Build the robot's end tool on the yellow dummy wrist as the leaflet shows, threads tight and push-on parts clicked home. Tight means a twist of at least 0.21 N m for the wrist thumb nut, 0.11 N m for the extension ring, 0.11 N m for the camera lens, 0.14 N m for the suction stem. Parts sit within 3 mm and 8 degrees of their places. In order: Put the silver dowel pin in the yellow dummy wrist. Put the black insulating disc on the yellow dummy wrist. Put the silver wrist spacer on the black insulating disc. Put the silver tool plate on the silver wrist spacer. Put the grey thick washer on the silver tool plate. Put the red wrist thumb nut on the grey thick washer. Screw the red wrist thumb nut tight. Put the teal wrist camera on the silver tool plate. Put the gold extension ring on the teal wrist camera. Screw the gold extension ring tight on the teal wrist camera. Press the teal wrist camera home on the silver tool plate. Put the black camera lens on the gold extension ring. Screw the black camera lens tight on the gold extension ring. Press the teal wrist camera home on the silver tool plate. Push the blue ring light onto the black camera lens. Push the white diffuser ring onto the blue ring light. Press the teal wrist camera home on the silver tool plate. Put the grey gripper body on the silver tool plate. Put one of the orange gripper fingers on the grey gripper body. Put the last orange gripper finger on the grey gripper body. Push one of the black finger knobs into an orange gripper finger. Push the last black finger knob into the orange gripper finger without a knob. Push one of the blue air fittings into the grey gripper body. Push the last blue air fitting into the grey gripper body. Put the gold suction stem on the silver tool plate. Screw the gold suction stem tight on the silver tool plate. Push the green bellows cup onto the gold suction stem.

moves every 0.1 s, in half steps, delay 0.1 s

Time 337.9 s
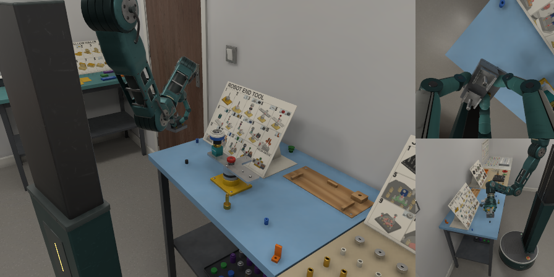C526 R471623547500600501570501429036t500467653i520511649m480511650e459594479

R573450422500560500500
R576462419500562500500
R576468417498564499500
R578470416498566499500
R578474416498566500500
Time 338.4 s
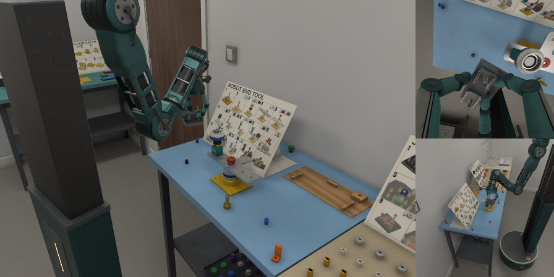C526 R490611526500600501520501402036t500467653i520511649m480511650e461596469

R578474418500564500500
R580474418500564498500
R580476416498566499500
R580484416498566499500
R580496416500566498500
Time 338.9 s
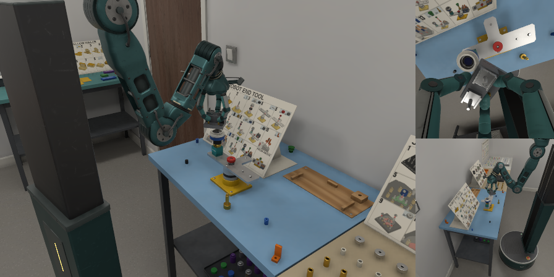C526 R513604501500600501455501411036t500467653i520511649m480511650e466596464

R576522419500562500500
R570548426500556500500
R555576441498546499500
R541594457498534499500
R524596473500520498500
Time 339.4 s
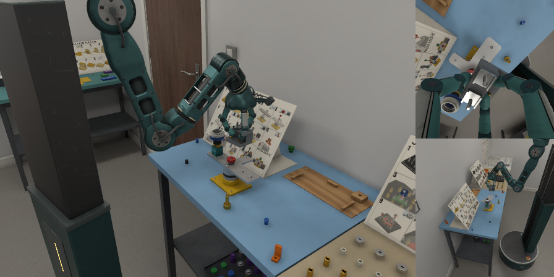C526 R529617484500600501421500438036t500467653i519511649m481511650e462598457

R513590486499512496500
R506574492
R501558498
R501532498
hold
